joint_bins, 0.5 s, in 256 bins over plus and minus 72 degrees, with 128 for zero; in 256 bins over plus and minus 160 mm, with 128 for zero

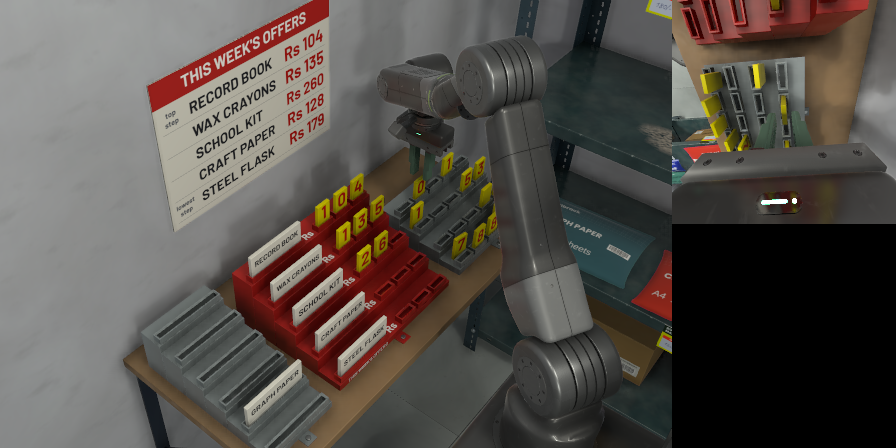R joints 28 45 68 0 67 62, 545 -334 138, 0 0 -100, 100 0 0, 22. Torso joints 433. Base. Camera -133 760 1129, 48 -58 -67, -77 -64 0

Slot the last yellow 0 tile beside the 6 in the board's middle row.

128 131 129 128 124 129 51 128 128 128 128
